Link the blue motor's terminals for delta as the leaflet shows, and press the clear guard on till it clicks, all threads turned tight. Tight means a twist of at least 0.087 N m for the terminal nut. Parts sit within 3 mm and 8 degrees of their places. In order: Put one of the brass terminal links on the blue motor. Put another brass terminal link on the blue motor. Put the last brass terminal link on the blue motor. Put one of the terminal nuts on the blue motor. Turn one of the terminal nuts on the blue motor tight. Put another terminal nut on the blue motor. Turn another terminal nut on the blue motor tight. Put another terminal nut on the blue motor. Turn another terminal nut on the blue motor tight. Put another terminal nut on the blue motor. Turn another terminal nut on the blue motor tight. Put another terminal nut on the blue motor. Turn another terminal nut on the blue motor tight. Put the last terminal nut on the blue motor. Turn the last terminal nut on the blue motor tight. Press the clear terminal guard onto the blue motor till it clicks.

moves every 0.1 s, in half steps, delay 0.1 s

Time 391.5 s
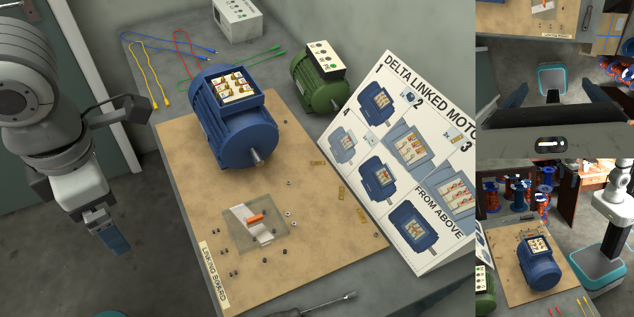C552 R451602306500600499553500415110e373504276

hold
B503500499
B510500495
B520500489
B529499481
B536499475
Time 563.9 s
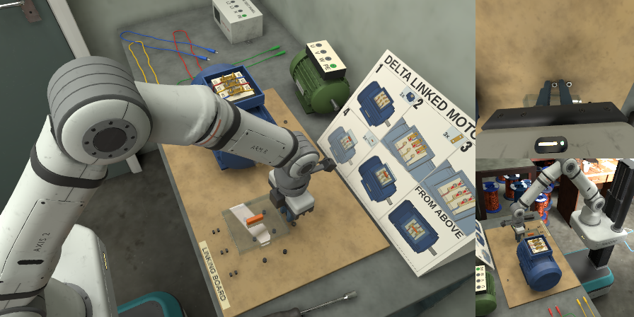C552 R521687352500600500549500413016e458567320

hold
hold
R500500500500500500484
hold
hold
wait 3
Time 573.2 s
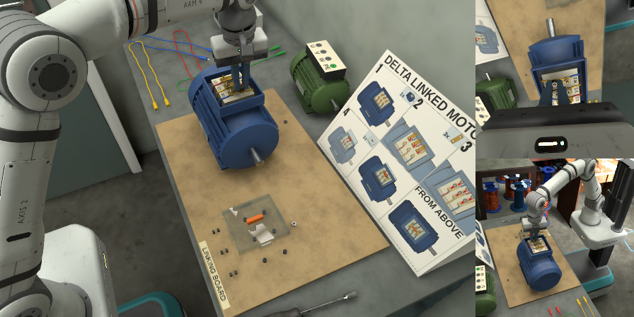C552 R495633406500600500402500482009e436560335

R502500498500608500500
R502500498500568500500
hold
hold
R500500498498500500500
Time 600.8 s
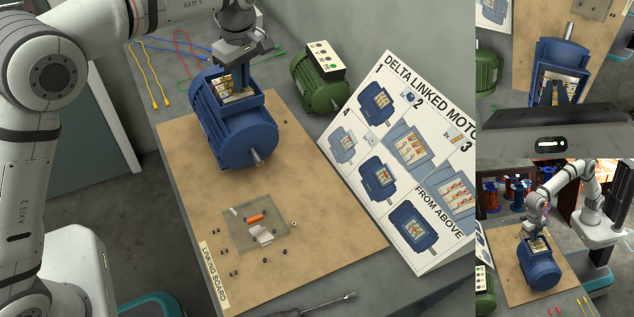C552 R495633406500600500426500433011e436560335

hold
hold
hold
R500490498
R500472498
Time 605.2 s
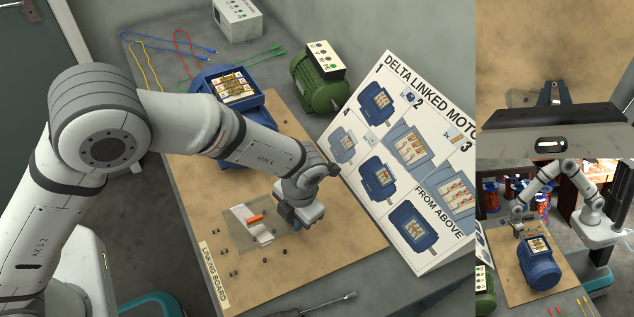C552 R524686345500600500562500421015e460567317

R500504500
R500504500
R500500500
hold
hold
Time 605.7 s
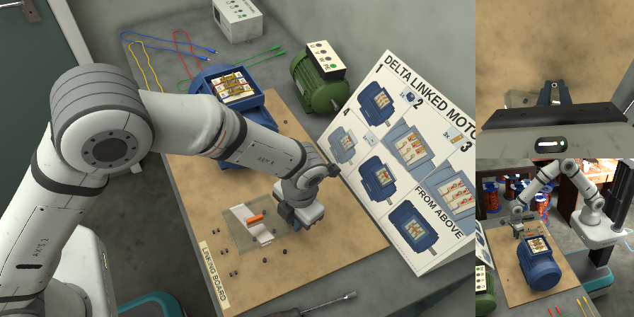C552 R524687345500600500562500421015e460567317

hold
hold
hold
R500500500500500500485
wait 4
R500492500
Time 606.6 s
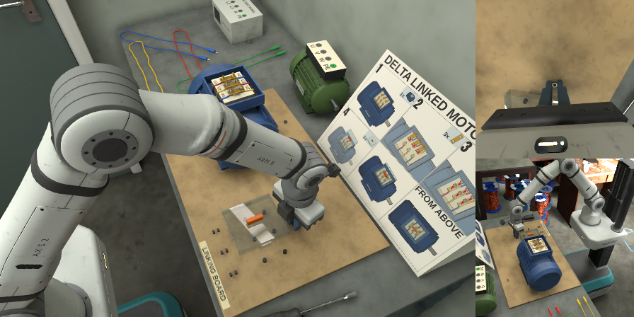C552 R524687345500600500562500421010e460567317

R500480500
R498460502500494500500
R494444506500486500500
R487430519500468500500
R478420534500446500500
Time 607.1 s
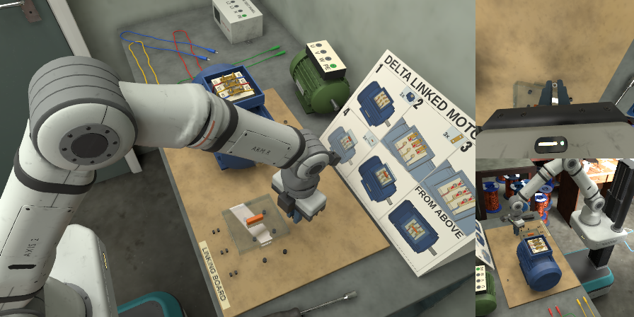C552 R523675347500600500571500430010e454562315

R469418550500430500500
R464422563500422500500
R459426569498416500500
R457428573500414500500
R455430573500416502500
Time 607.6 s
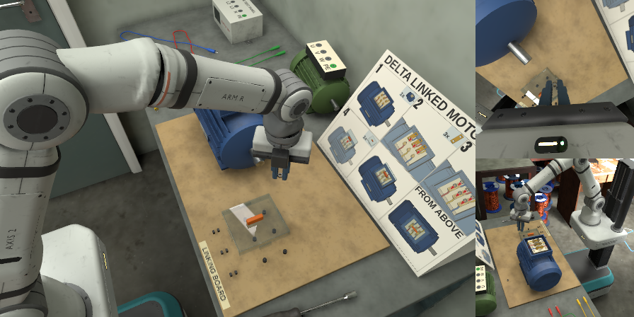C552 R513654364500600500600500497010e442556318

R457432573500416502500
R457432575500414500500
R455432575500414500500
R455432573500416500500
R457432573502416500500
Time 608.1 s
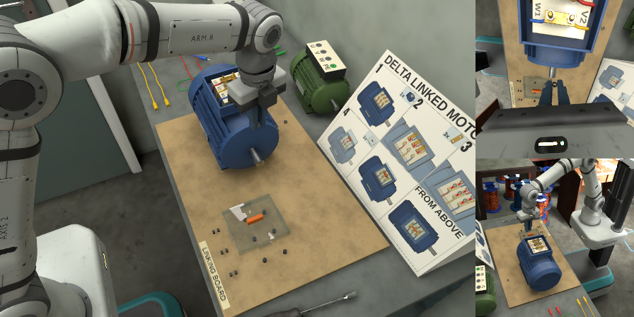C552 R502637382500600499576501565010e436554322

R457432573502416500500
R457432573500416500500
R455436575500416500500
R453442577500414500500
R457474571500414500500
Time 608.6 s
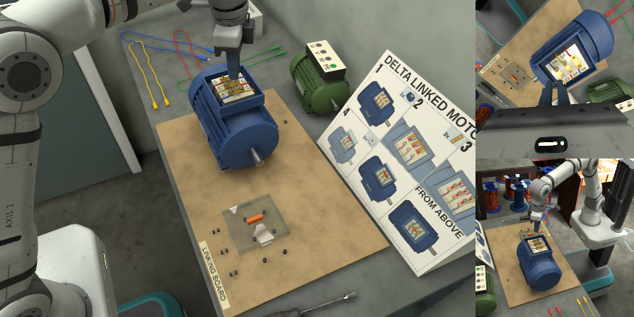C552 R489617405500600499498501600010e432557332

R466516561500416500500
R479544540500426500500
R489552519502440500500
R496546504502462500500
R500532500502482500500
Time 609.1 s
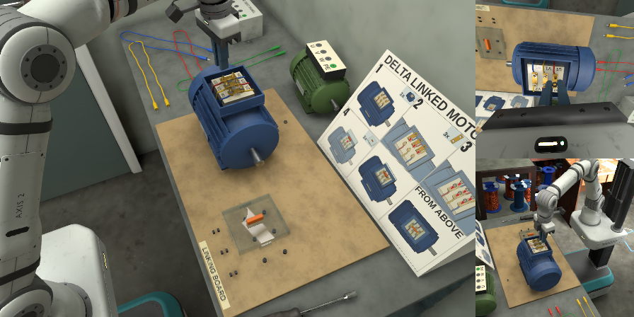C552 R484626415500600500441501580010e432560338

R500520500
R500512500
R500506500
hold
hold
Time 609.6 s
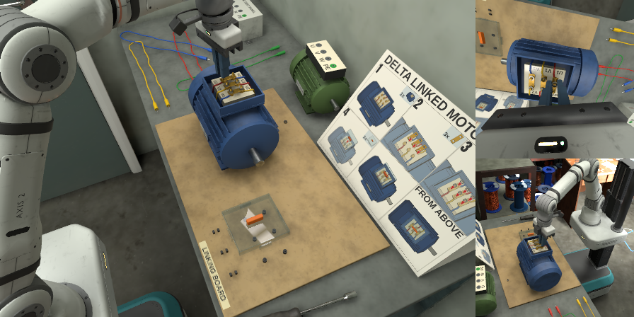C552 R484629415501600500439500579010e432560338

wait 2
R500500500
R500502502
R500506502
R500508502
R500506500
R500506500
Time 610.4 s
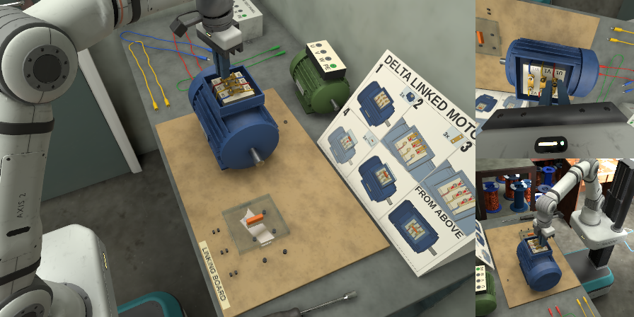C552 R484631415501600500439500579010e432560339

R500506500
R500506500
R500506500
hold
R500504498
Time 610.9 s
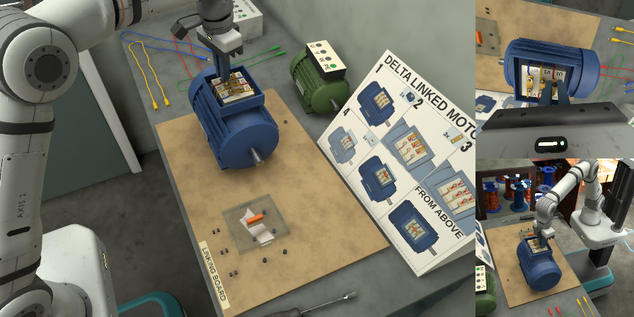C552 R484632415500600500439500579010e432561339

hold
R500500500
hold
hold
hold
hold
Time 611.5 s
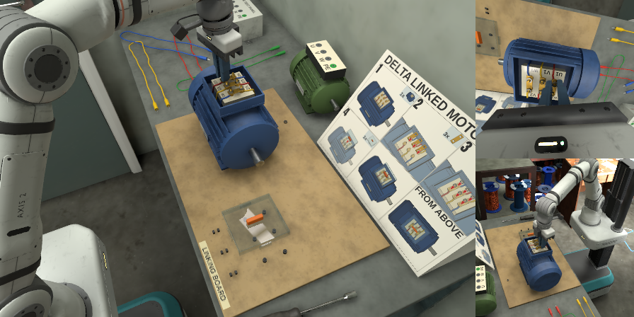C552 R484632415500600500439500579010e432561339

hold
R500500498498548500500
R500500498498596500500
R500500500500614502500
R500500500500616502500
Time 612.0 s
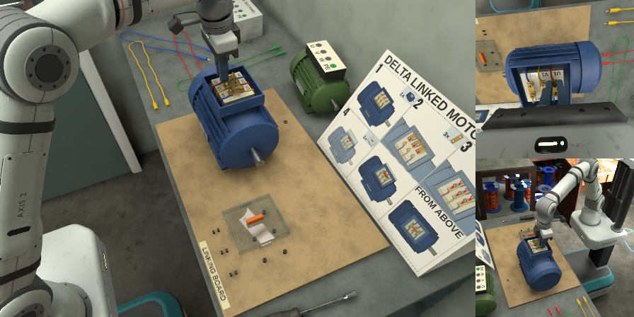C552 R484632415500600499470501595009e432561339

R500500500500616500500
R500500500500616500500
R500500500500616500500
R500500500500616502500
R500500500500616502500
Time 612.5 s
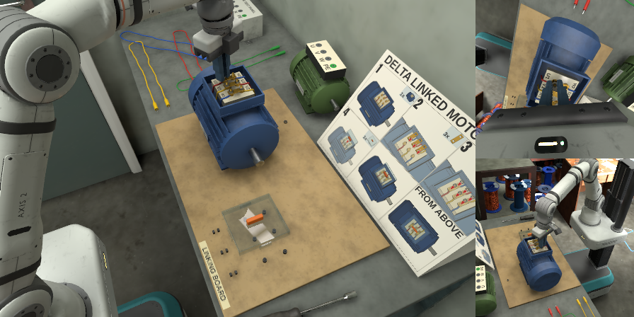C552 R484633415500600499579500561009e432561339

R500500500500616500500
R500500500500616500500
R500500500500614502500
R500500500500614502500
R500500500500616502500
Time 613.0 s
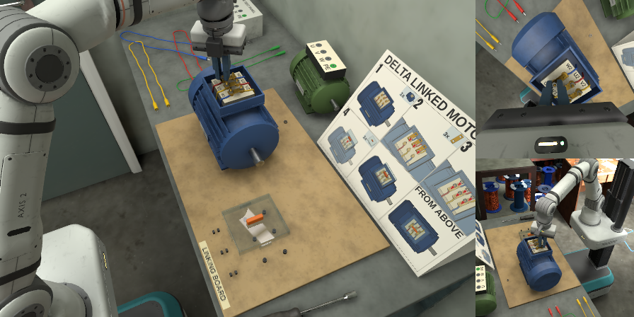C552 R484633415500600500591500458009e432561339

R500500500500616502500
R500500500500616502500
R500500500500616502500
R500500500500616500500
R500500500500616500500
